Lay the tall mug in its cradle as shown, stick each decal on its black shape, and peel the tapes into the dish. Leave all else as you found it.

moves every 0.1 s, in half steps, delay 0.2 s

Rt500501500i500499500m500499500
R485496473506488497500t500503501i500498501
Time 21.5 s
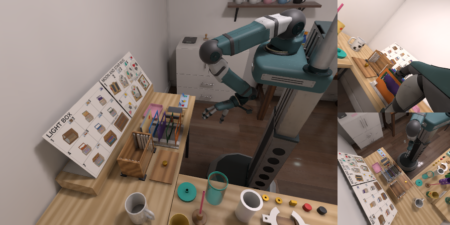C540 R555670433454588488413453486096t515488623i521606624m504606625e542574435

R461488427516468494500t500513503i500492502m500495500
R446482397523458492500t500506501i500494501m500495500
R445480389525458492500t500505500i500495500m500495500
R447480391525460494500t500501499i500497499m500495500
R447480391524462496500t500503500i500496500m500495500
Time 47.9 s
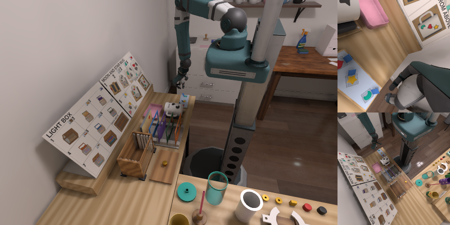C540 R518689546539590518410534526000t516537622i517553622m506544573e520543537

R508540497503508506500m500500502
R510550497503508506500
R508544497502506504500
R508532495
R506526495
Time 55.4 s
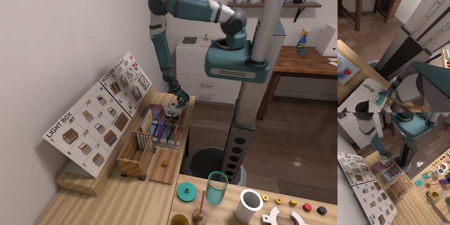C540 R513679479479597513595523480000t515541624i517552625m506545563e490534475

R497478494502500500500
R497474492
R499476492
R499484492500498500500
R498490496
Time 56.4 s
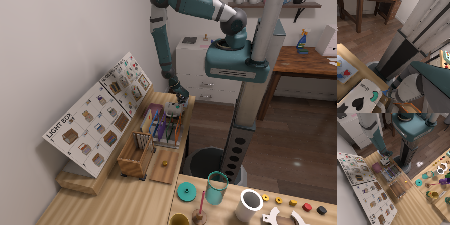C540 R512671477479597514595524481000t515542624i516552626m506545563e492526471

hold
R478500504513532511500
R456502506526566522500
R450502505527578526500
R450502505523578526500
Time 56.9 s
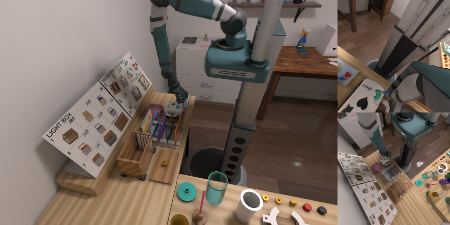C540 R508671478476593529586534461000t515542624i516552626m506545563e492525471

R448500507517578527500
R449500511512580525500
R449502513510582525500
R451502511506582525500
R451500511502582524500
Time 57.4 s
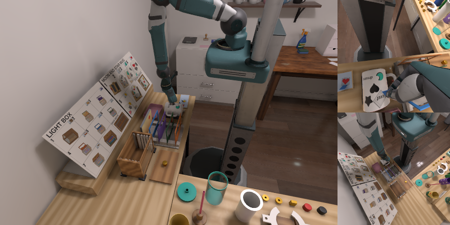C540 R494671481491581558527558423000t515542624i516552626m506545563e492524472

R451498513500582524500
R451498513496582524500
R451498513494582525500
R451500515490582525500
R453500515488580525500
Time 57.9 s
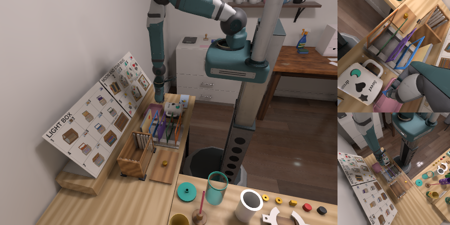C540 R481671484519583553453555431000t515542624i516552626m506545563e493524477

R453500515485580528500
R453504517483578528500
R454516519479578528500
R452530521477578528500
R446554521475576529500
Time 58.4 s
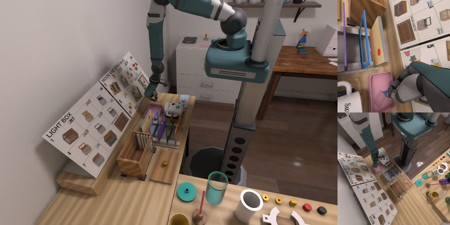C540 R468673488526594521406530482000t515542624i516552626m506545563e492527484

R446570521473570529500
R467550513484542520500
R490518505495514509500
R502502500
hold
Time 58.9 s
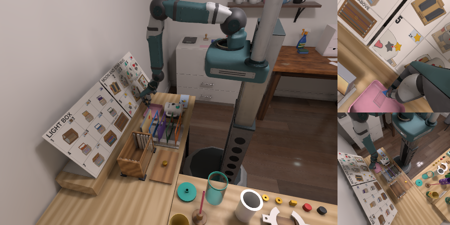C540 R457685491511599494404512525000t515542624i516552626m506545563e490542488

hold
hold
R505504506483528488500
R509510511468558477500
R509510513465570473500
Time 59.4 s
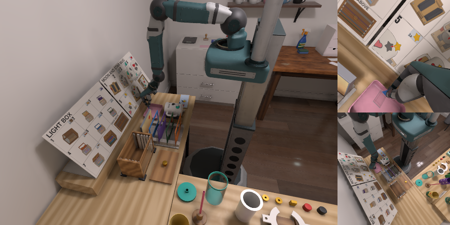C540 R459686491515597484410520538000t515542624i516552626m506545563e490542489

R511510515469574471500
R511510513473574470500
R513510513477574468500
R515510513481574468500
R515512511487574467500
